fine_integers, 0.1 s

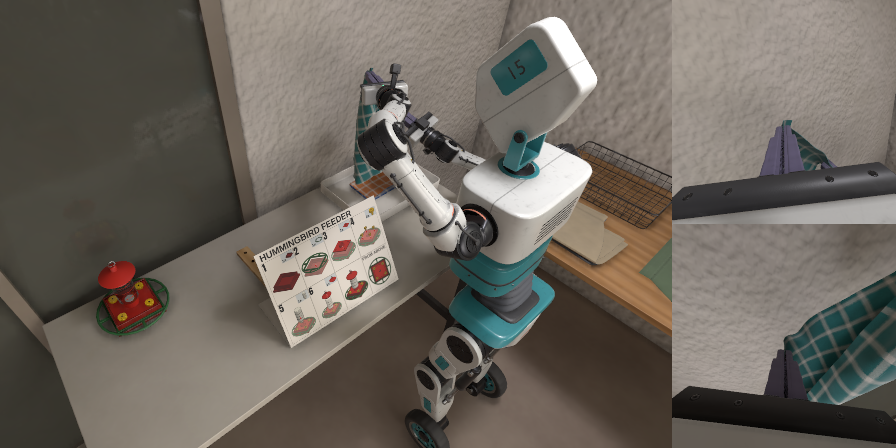R 615 -96 387, 93 16 34, -8 97 -24, 2. L 607 13 525, 88 -46 -10, -46 -89 0, 3. Base. Camera -314 923 1120, 56 -46 -69, -64 -77 0
61468,-9615,38731,-2612,11980,-803,193,60672,1286,52516,20607,-5014,18588,262,0,0,0

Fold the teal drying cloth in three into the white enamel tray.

60765,-10855,39387,-2828,11987,185,0,59787,918,52556,20125,-5479,18346,0,-2,-1,0
